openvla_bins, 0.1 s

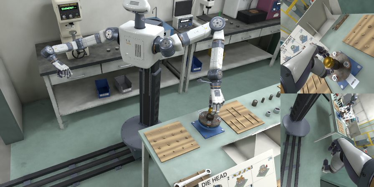R -563 -111 1640, -4 92 40, 98 11 -14, 22, tips 16 21 107, 17 72 108, 7 44 74, -10 40 66, -22 39 60. L 458 103 1404, 0 79 61, -9 -61 79, 49, tips 15 -15 124, 24 -79 125, 6 -79 125, -10 -40 66, -21 -39 59. Base. Camera 1906, -1 -79 -61

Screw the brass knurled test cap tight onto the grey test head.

128 128 128 128 128 128 59 128 128 128 128 128 128 128 128 128 128 128 128 128 128 128 128 129 128 127 104 109 129 128 128 128 128 128 128 128 128 128 128 128 128 128 128 128 128 128 128
